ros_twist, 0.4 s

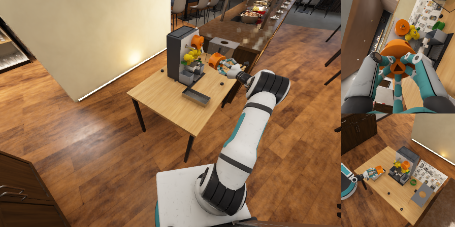R 795 -315 324, 92 39 -1, -20 45 -87, 29, tips 0 -23 145, 21 -7 145, 13 18 145, -13 18 145, -22 -7 145. Base. Head -9 52. Camera 18 173 823, 61 -9 -78, -15 -99 0

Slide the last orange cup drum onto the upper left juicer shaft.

twist: {linear: {x: 0.000, y: 0.000, z: 0.000}, angular: {x: 0.00, y: 0.00, z: 0.00}}
gripper: {position: 0.014}
thumb: {thumb_x: 0.000, thumb_y: 0.000, thumb_z: 0.000}
index: {index_x: 0.000, index_y: 0.000, index_z: 0.000}
middle: {middle_x: 0.000, middle_y: 0.000, middle_z: 0.000}
ring: {ring_x: 0.000, ring_y: 0.000, ring_z: 0.000}
little: {little_x: 0.000, little_y: 0.000, little_z: 0.000}
cmd_vel: {linear: {x: 0.003, y: -0.107}, angular: {z: 0.123}}
head: {pan: 0.00, tilt: 0.00}
